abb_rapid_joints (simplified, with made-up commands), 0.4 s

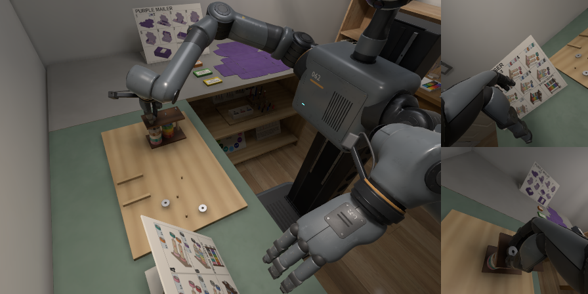R joints 98 56 -101 86 92 -106 153, 617 -297 144, 0 1 -100, -32 -95 -1, 20, tips 16 26 124, 25 62 125, 6 63 124, -14 43 56. L joints 19 73 10 131 70 -96 41, 499 322 269, 0 0 -100, -100 0 0, 96, tips 17 13 122, 29 -106 123, 6 -107 125, -18 -107 121. Torso joints 574. Base. Camera 707 388 660, -34 -62 -71, -90 44 5
T_ROB_R: MoveAbsJ [97.8,56.1,-100.5,85.5,92.2,-105.6,152.6], v10, fine, tool0;
T_ROB_R: g_MoveTo 20.2;
T_ROB_R: Set_thumb [16.1,25.8,123.9];
T_ROB_R: Set_index [24.9,62.1,125.3];
T_ROB_R: Set_middle [5.6,62.9,124.4];
T_ROB_R: Set_ring [-13.5,42.5,56.5];
T_ROB_L: MoveAbsJ [19.1,72.7,10.3,131.4,69.7,-95.7,41.2], v10, fine, tool0;
T_ROB_L: g_MoveTo 96.0;
T_ROB_L: Set_thumb [16.9,12.7,121.9];
T_ROB_L: Set_index [29.1,-106.0,123.5];
T_ROB_L: Set_middle [5.6,-106.9,124.6];
T_ROB_L: Set_ring [-18.0,-107.0,121.0];
Set_torso [574.3];
Set_base [0.0,0.0,0.0];

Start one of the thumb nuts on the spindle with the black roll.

T_ROB_R: MoveAbsJ [103.0,55.9,-104.1,87.0,94.2,-104.2,149.5], v80, fine, tool0;
T_ROB_R: g_MoveTo 33.5;
T_ROB_R: Set_thumb [16.0,19.0,123.4];
T_ROB_R: Set_index [25.9,72.1,124.8];
T_ROB_R: Set_middle [5.6,71.5,124.4];
T_ROB_R: Set_ring [-13.5,41.5,60.0];
T_ROB_L: MoveAbsJ [19.1,72.7,10.4,131.4,69.7,-95.8,41.2], v10, fine, tool0;
Set_base [-0.1,0.0,0.0];
